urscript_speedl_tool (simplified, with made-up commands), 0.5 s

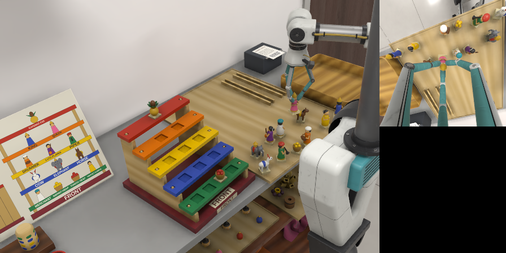R 306 869 1370, -1 100 0, -99 -1 13, 14, tips 0 -12 199, 12 7 199, -11 7 199. Base. Camera 1028, -5 57 82, 100 9 0

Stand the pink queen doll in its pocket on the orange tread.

speedl(in_tool([0.118, 0.206, -0.111, -0.01, 0.02, -0.26]), a=5)
rq_move(255)
set_thumb([0.000, 0.000, 0.000])
set_index([0.000, 0.000, 0.000])
set_middle([0.000, 0.000, 0.000])
set_base([0.000, 0.000, 0.000])
